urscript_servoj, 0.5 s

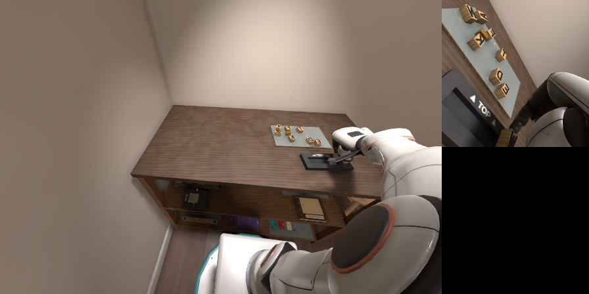R joints 41 -13 128 40 25 -96, 498 -302 59, 17 -41 -89, 99 9 15, 16, tips 22 40 176, 22 90 178, 10 64 89, -14 60 80, -31 59 73. Torso joints 328. Base. Camera 20 165 546, 69 8 -72, 11 -99 0
servoj([0.7125, -0.2253, 2.2354, 0.6998, 0.4352, -1.6787])
rq_move(225)
set_thumb([0.022, 0.040, 0.176])
set_index([0.022, 0.090, 0.178])
set_middle([0.010, 0.064, 0.089])
set_ring([-0.014, 0.060, 0.080])
set_little([-0.031, 0.059, 0.073])
set_torso([0.328])
set_base([0.000, 0.000, 0.0000])

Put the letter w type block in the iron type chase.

servoj([0.7232, -0.2162, 2.2631, 0.8179, 0.4123, -1.7935])
rq_move(253)
set_thumb([0.023, 0.052, 0.174])
set_index([0.024, 0.079, 0.175])
set_ring([-0.014, 0.061, 0.079])
set_little([-0.030, 0.059, 0.073])
set_base([0.000, 0.000, 0.0002])
